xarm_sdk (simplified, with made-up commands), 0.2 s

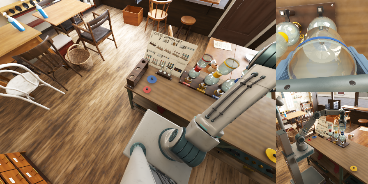R 652 -239 1097, 3 -1 -100, 0 -100 1, 93. Base. Camera -22 183 1521, 39 23 -89, 52 -86 0
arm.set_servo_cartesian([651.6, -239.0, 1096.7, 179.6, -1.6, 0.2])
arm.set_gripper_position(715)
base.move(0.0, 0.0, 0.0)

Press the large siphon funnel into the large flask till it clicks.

arm.set_servo_cartesian([651.6, -238.9, 1083.6, 179.6, -1.6, 0.2])
arm.set_gripper_position(638)
